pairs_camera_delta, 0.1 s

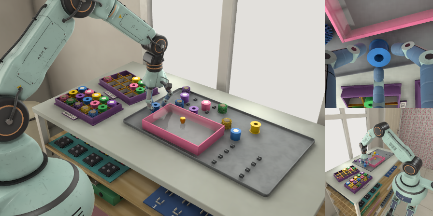R -27 -16 1378, 1 85 52, -100 5 -7, 43, tips 0 -30 147, 26 15 146, -26 15 147. Base. Camera 737, -2 -86 -52

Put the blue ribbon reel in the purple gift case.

grip=-10 thumb thumb_x=+0 thumb_y=+5 thumb_z=+0 index index_x=-4 index_y=-2 index_z=+0 middle middle_x=+5 middle_y=-2 middle_z=+0 | base forward=+0 left=+0 turn_left=+0.0
